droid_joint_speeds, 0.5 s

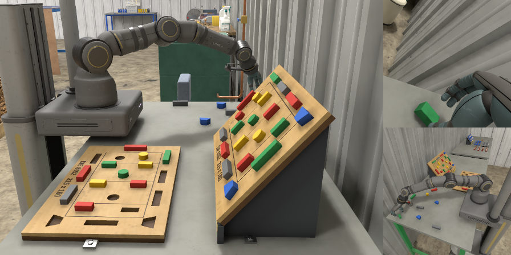R joints -36 71 -19 43 45 36 -53, 621 344 48, 12 -8 -99, 56 83 0, 36, tips 13 15 104, 18 63 105, 4 63 105. Torso joints 592. Base. Camera 424 -1124 433, -5 94 -34, 100 5 -1

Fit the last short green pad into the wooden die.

[0.03, 0.12, 0.04, -0.08, 0.00, -0.03, -0.03, 0.74, 0.000, 0.017, 0.000, 0.000, -0.016, 0.000, 0.000, -0.017, 0.000, 0.000, 0.000, 0.000, 0.000]
